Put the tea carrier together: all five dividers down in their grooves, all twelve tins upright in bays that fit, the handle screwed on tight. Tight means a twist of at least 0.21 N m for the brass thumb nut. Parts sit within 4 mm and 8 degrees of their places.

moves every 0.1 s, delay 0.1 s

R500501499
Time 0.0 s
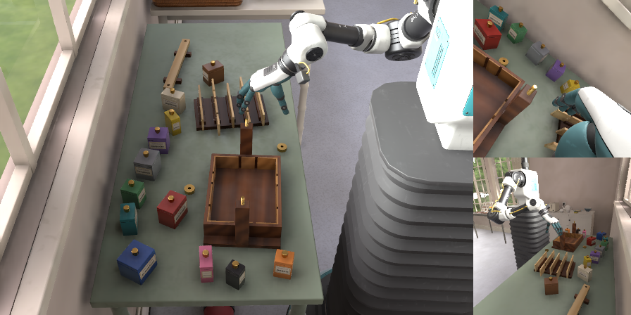C545 R522720517500600500400500505096t515488623i521606624m504606625r487607622l472604602e616690552

hold
Ri501500500r500489501l500498501
Ri502500500m501500500r500458494l502476507
Ri502500500m502500500r502437467l506446496
Rm502500500r503449447l507439468
Rr502476456l505461455
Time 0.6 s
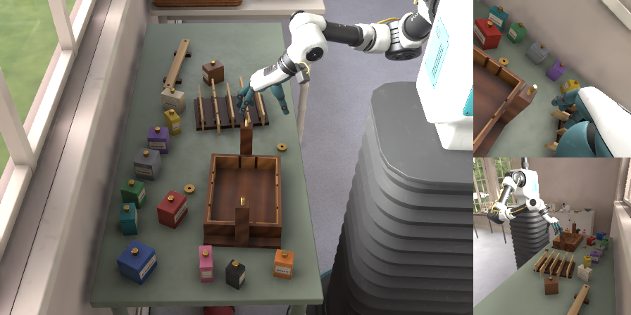C545 R522720517500600500400500505096t515488623i523605624m505606625r488563614l474577609e616690552

Rl501489465
Rr500500496l500501484
Rr500500498l500501494
R499501498r500501496l501500497
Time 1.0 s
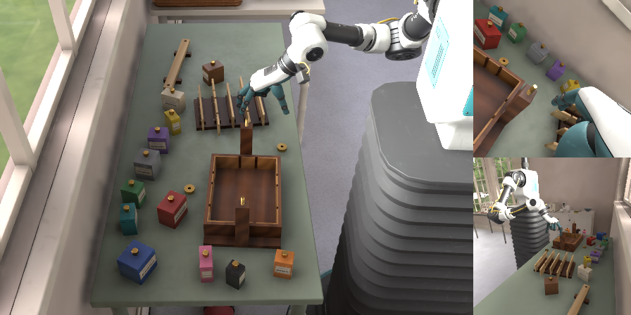C545 R522720517500600500400500505096t515488623i523606624m506606625r490539570l478539563e616690552

R498501497498501500500
R496500494496502501500r500500498
R493499492492503502500r500500499
R490498489489504503500
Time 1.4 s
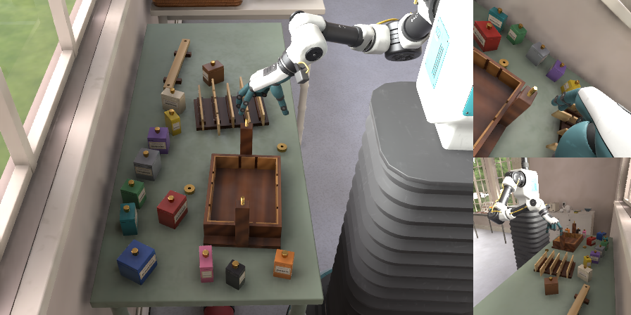C545 R522720516500600497400500506096t515488623i523606624m506606625r490540567l479539560e615690551

R487497486485505504500
R484495483482507505500
R482493482479509505500
R479490481475511505500
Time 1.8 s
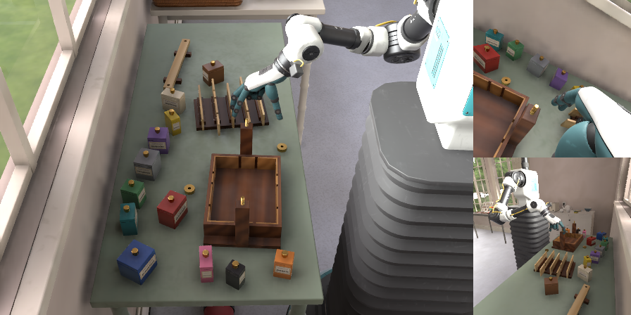C545 R517718511494598479401497513096t515488623i523606624m506606625r490540566l479539560e615691550

R476486481471512505500
R473481482467514506500
R471476485464515506500
R469471489461517506500
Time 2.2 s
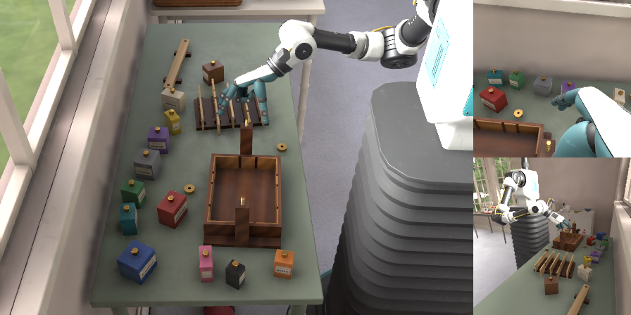C545 R507712502482583447405499530096t515488623i523606624m506606625r490540566l479539560e612693547

R466466495458518507500
R465461502456520507500
R465458511453520507500
R465454519450521508500
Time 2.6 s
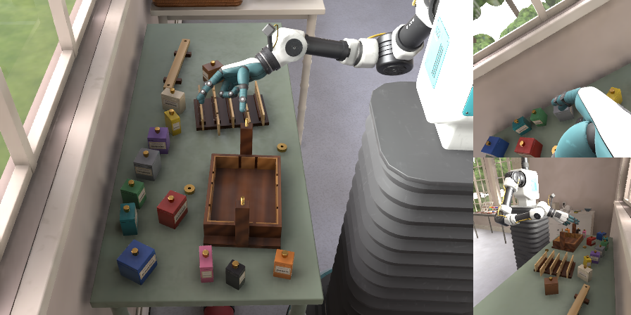C545 R494697499460541418414514549096t515488623i523606624m506606625r490540566l479539560e609696543

R467451529448521509500
R471449537447521510500
R475448546445521512500
R480450553444520514500
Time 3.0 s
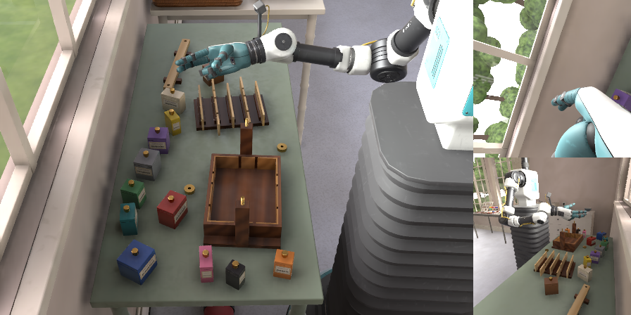C545 R481679508439487422424538553096t515488623i523606624m506606625r490540566l479539560e604698539

R487453558443519516500
R494458562443517518500
R500465563444516520500
R506472563445515522500
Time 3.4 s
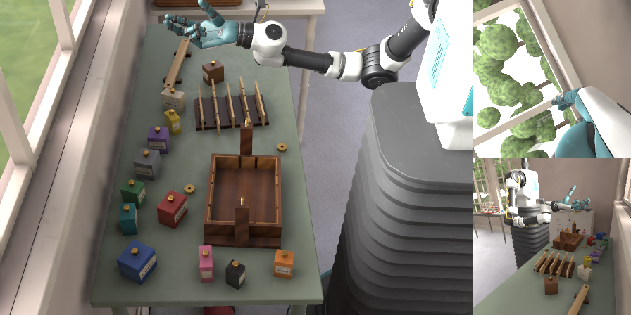C545 R474655535434428481426560531096t515488623i523606624m506606625r490540566l479539560e598700533

R511480561445515524500
R515489556446514525500
R517498551447513526500
R518507544448513526500
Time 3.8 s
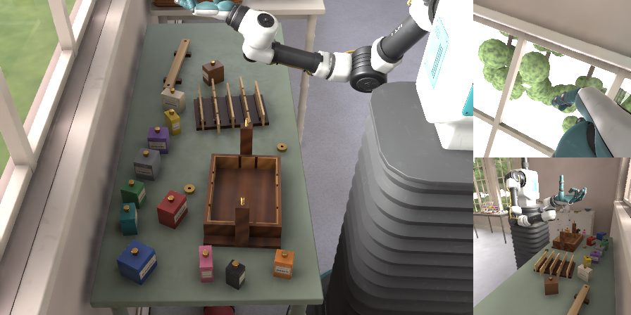C545 R478645562460423549412548505096t515488623i523606624m506606625r490540566l479539560e590699530

R517515537450513526500
R516521528453514525500
R515526520454514525500
R513530511457514524500
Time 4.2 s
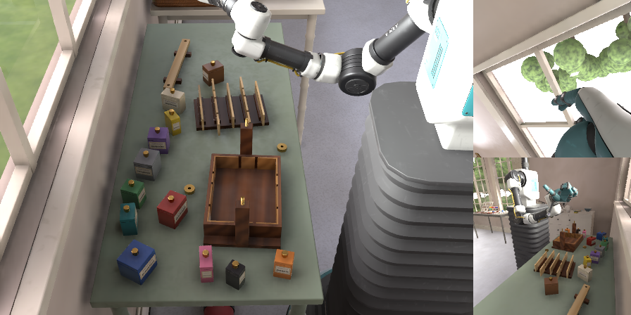C545 R486652580494465594401515499096t515488623i523606624m506606625r490540566l479539560e582697525

R511531504458515522500
R508532497460515520500
R505530491462514518500
R503530486464514516500
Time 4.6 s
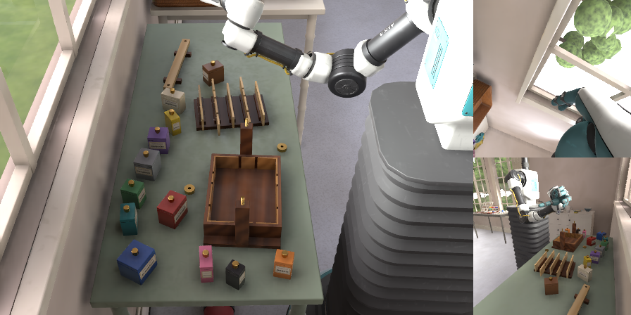C545 R491667583515523596402489517096t515488623i523606624m506606625r490540566l479539560e574695521

R501527482466513514500
R499526478468511512500
R497522476470509509500
R496517476474507507500
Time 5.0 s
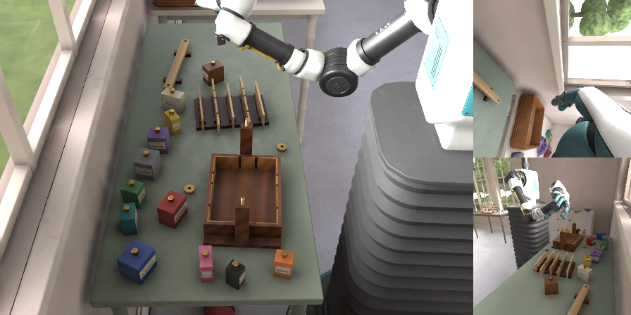C545 R491680576521567572410484540096t515488623i523606624m506606625r490540566l479539560e569692518

R496513478478506505500
R496510479481504504500
R497508482484503503500
R498506484487502502500
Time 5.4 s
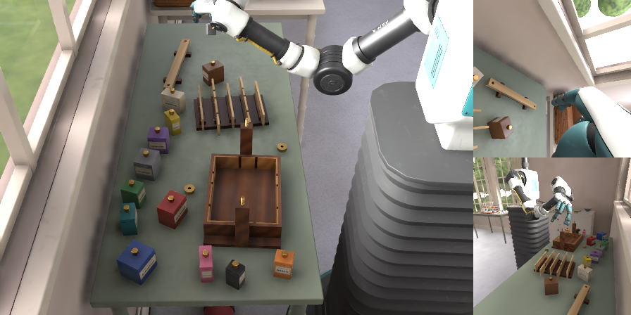C545 R489686566520587545415493552096t515488623i523606624m506606625r490540566l479539560e565690517

R499504487490502501500
R499503489492501501500
R499502492495501500500
hold
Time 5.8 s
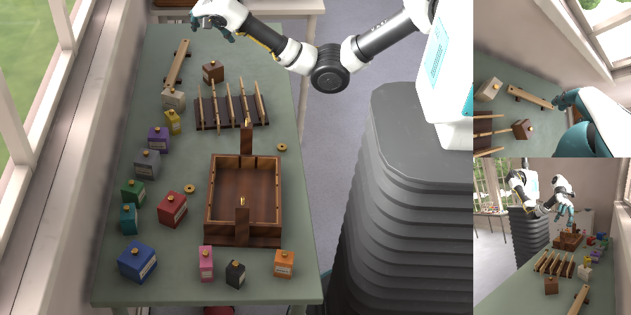C545 R488689561519593531416499554096t515488623i523606624m506606625r490540566l479539560e563688517

R501500498499500500500
R501500499
hold
hold
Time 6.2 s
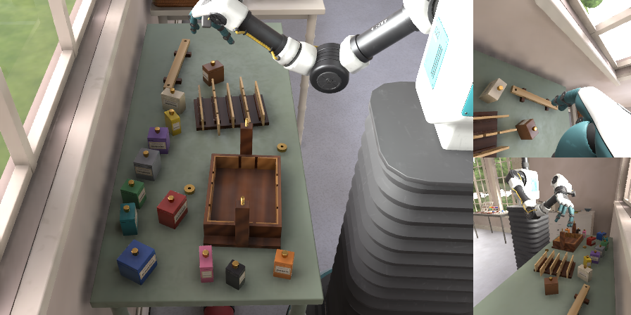C545 R488689560519594528416500555096t515488623i523606624m506606625r490540566l479539560e563688517

hold
hold
R502500498
hold
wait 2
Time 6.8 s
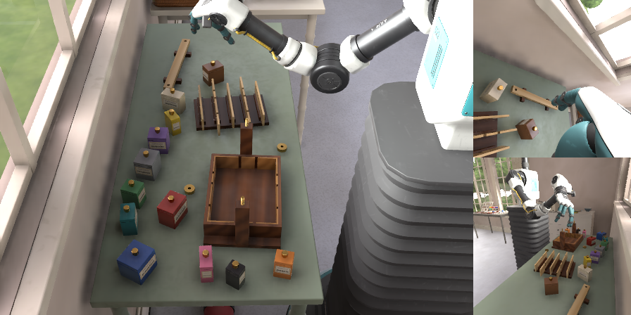C545 R488689560519594529416500555096t515488623i523606624m506606625r490540566l479539560e563688516

R501502498499497501500t500504501i500494501m500495500
R502506497497493503500t500512501i500485501m500488500
R503512497495487504500i501486501m500488500
R503519497493484505500t500513500i501489500m500488500
R503528498493482505500t500512500i500489500m500488500
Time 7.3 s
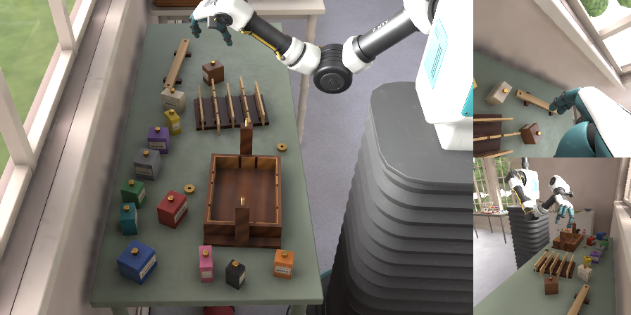C545 R488691559514595527412500547082t515498624i523592626m506596625r490540566l479539560e566690519

R503536498492482504500t500513500i500489500m500488500
R502543498491482504500t500513500i500489500m500488500
R501547499491482504500t500512500i500488500m500488500
R502551499491482503500t500510500i500488500m500488500
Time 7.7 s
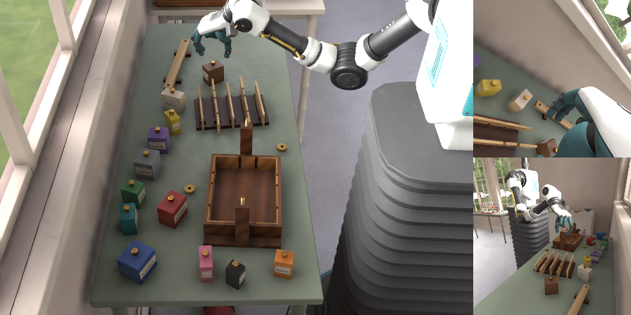C545 R488704558503598519403498524053t515513624i524579626m506582625r490540566l479539560e579695529

R502553500491482503500t500509500i500488500m500488500
R502555500491482502500t500509500i500494500m500490500
R501554501491483502500t500508500i500495500m500495500
R501547500493488501500t500503500m500497500
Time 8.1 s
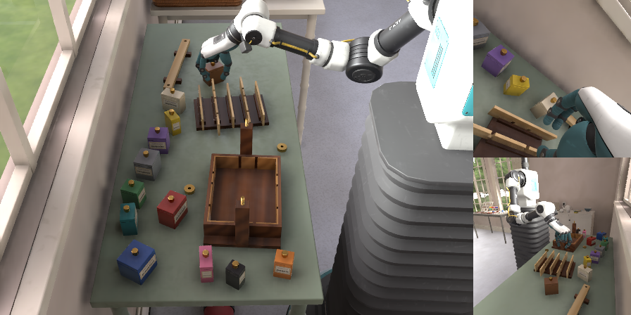C545 R489724558497600507400497501027t515524624i524565626m506567626r490540566l479539560e590695537

R500535500496493501500m500499500
R500521499t500504499i499497499m500496499l500500499
Rt500502500i500500499m500499500
Ri500501500
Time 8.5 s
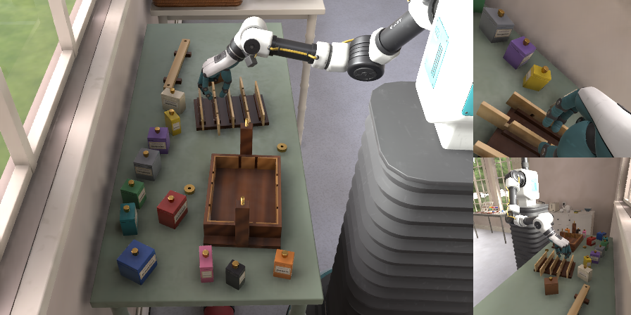C545 R489739558496600499401496489020t515529624i524563626m506563625r490540566l479539560e590695538

hold
R501501499
hold
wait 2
R500509499
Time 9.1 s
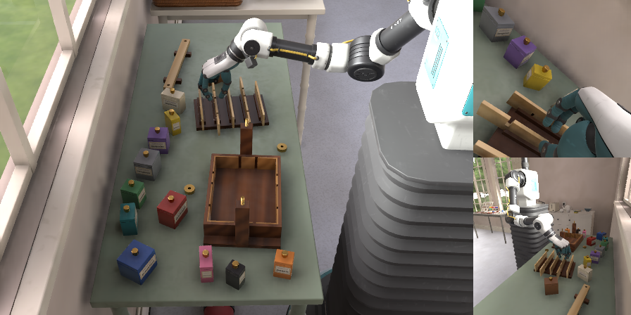C545 R489739558496600499401495489019t515530624i524564626m506563625r490540566l479539559e590695537

R500518499t500505500i500494500m500495500
R500521499
R501516499t500505500i500494500m500495500
R501509499t500505500i500494500m500494500
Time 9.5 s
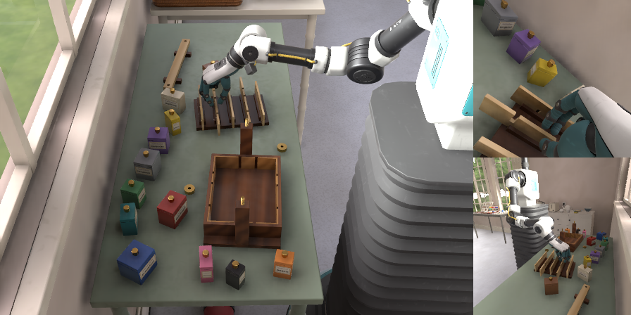C545 R489745558496600499401496489010t515534624i524559626m506559626r490540566l479539559e590696536

Rt500504500i500494500m500495500
Rt500505500i500494500m500494500
Rt500503499i499498499m500499499
Rt501509497i499496498m500497498r500501498l500500499
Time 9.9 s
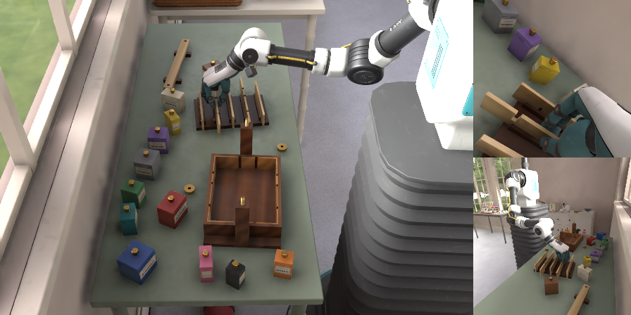C545 R489746558495600499401495489003t515536625i524554627m506554626r490540566l479539559e589696535

Rt501514495i498495497m500495497r500500497l501500497
Ri498494497m500494497r500500497
Rt501514495i498492497m499493497r500500497l501501497
R500499499r500500497
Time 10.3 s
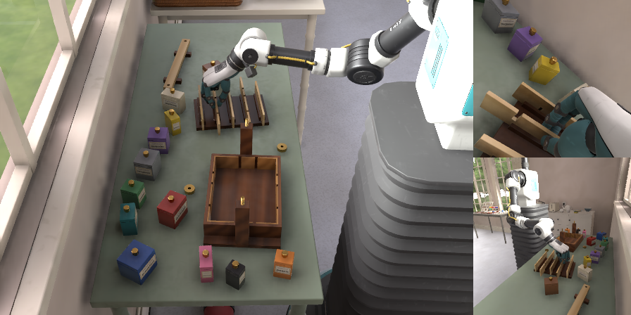C545 R489747558496600499401496489002t515538624i523554626m507554626r490540563l479539557e590696535

R500490499r500500497l500500498
R500479499r500500497l500500498
R501463499500502500500
R501451499500505500500r500501497l500501498
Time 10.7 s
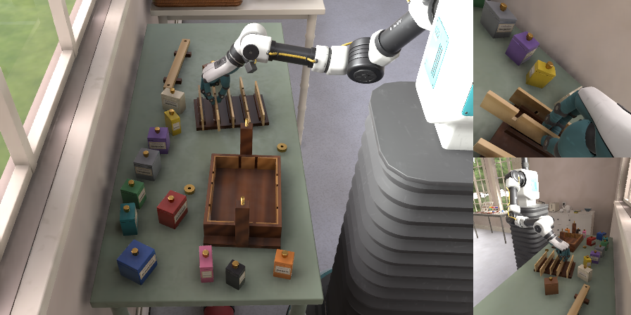C545 R489743558495600499401495489002t515538624i524554626m506554626r490540560l479539554e590696536

R500443498500507500500
R500442496500509500500
R499442493500509500500r500501499l500501499
R499444491500509500500
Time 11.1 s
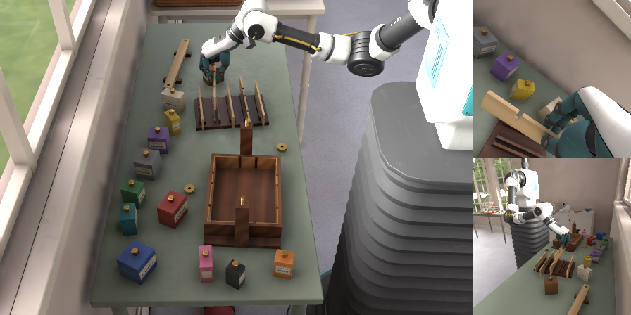C545 R489719557495600500400495499002t515538624i524554626m506554626r490541557l478540552e591694540

R498455487500507500500
R497469485500505500500r500501499l500501499
R498485488
hold
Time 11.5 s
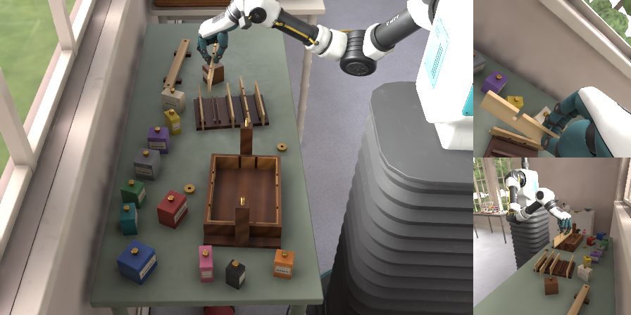C545 R488703552495600500400495508002t515538624i524554626m506554626r490542556l478542551e586692539

R501500499500500499500
hold
hold
hold
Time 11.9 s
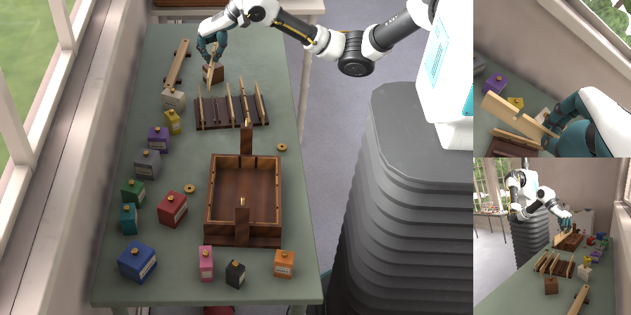C545 R488703552496600500400496508002t515538624i524554626m506554626r490542556l478542551e584692538

B497500504
B489502514
B477504529
B464505544
B453506557
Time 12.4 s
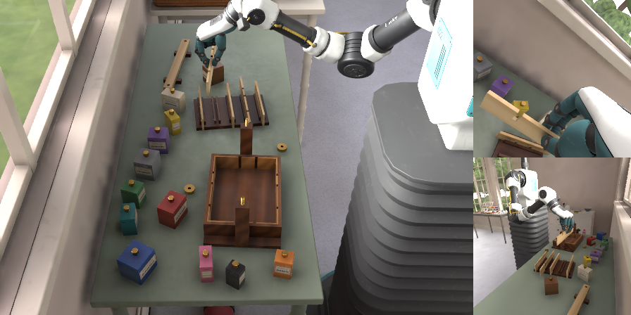C545 R487703546496600500400496504002t515538624i524554626m506554626r490542556l478542551e585692536

B446506566
B441506572
B439506575
B440507575
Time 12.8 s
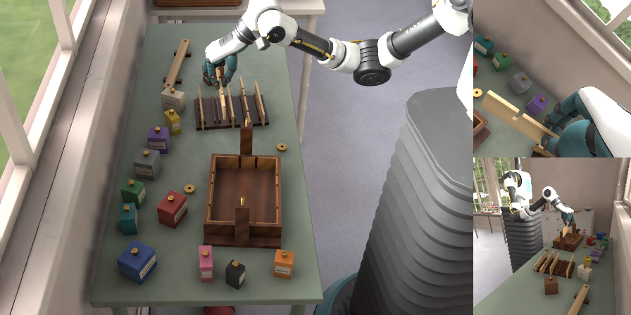C545 R494702522495600500401495489002t515538624i524554626m506554626r490542556l478542551e592692527

B444506570
B451506561
B459505550
B471504536
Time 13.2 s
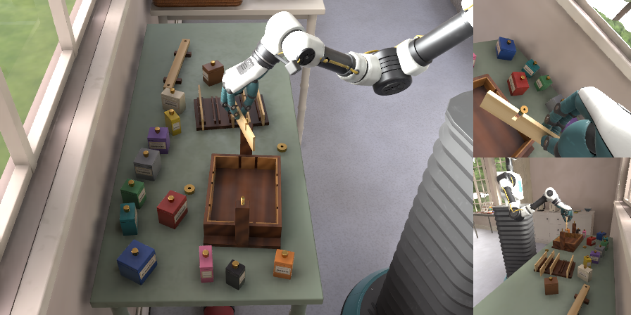C545 R506702493496600499405496469002t515538624i524554626m506554626r490542556l478542551e601692517

B484502520
hold
hold
hold
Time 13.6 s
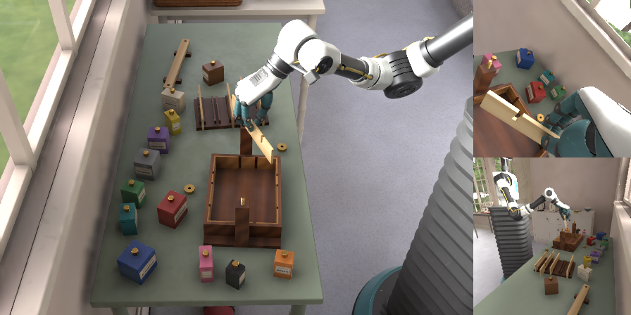C545 R514702482496600498408495460002t515538624i524554626m506554626r490542556l478542551e604692514

hold
hold
hold
hold
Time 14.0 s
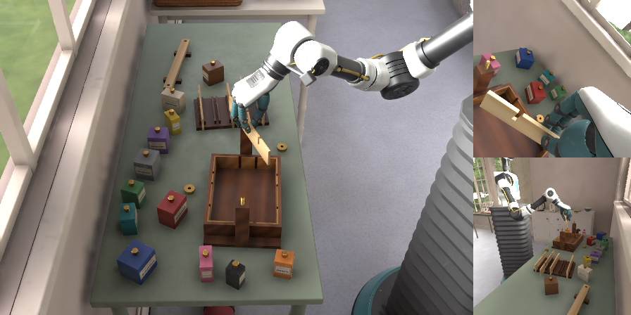C545 R512703481496600498408496460002t515538624i524554626m506554626r490542556l478542551e604692515

hold
hold
hold
hold
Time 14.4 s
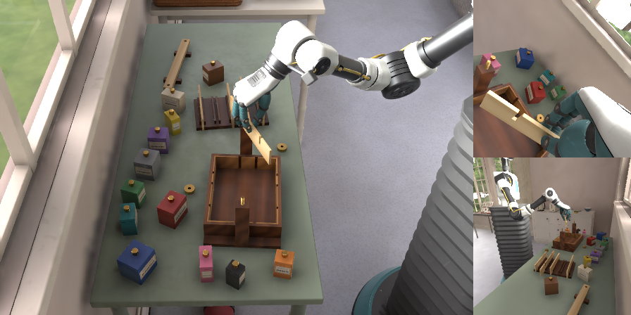C545 R513703481496600498408496460002t515538624i524554626m506554626r490542556l478542551e604692515

R502488499
R502479496500501500500
R504484485500508501500
R507502473501515500500
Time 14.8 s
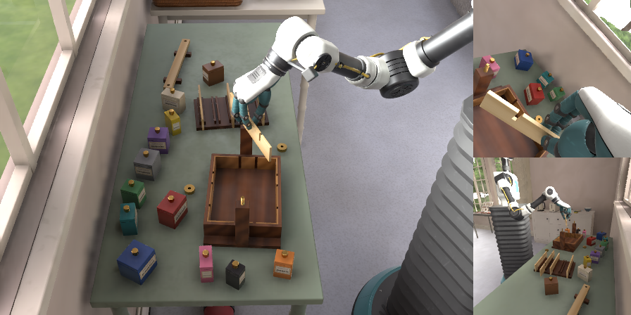C545 R513699481496600498408495461002t515538624i524554626m506554626r490542556l478542551e603691514

R509519468501519500500
R508530472501521500500
R507541480501521500500
R505549487502520500500
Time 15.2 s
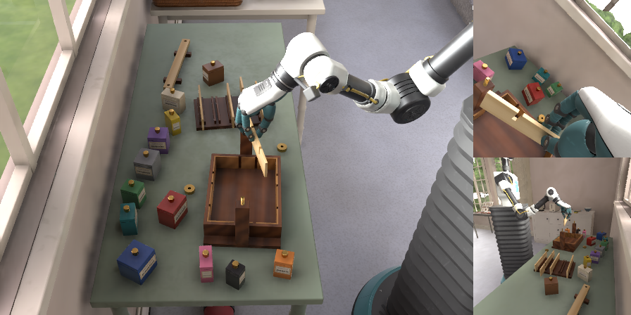C545 R515703471495600500402495482002t515538624i524554626m506554626r490542556l478542551e607697495

R503554493502515500500
R502557496501510501500
R502551499
R502539500
